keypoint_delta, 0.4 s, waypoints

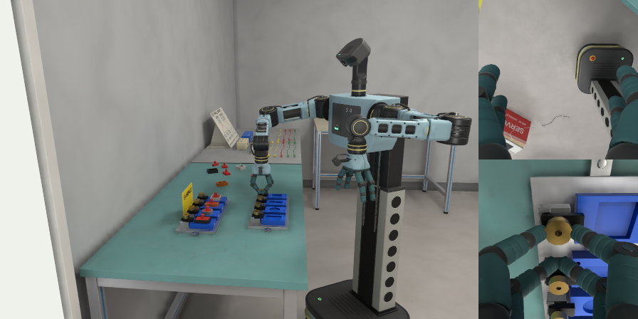R 86 559 1588, 0 100 0, 99 0 -14, 20, tips 18 -17 131, 19 18 131, -19 6 127, -19 -7 127. L 372 422 1168, 0 100 0, -37 0 93, 112, tips 19 66 131, 19 -66 131, -19 -66 131, -19 66 131. Base. Camera 621, -1 25 97, 100 3 0

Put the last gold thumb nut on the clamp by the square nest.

R485501514531501519466501482t500506498i502490497m500502501r500498501 L500500500 B500500500
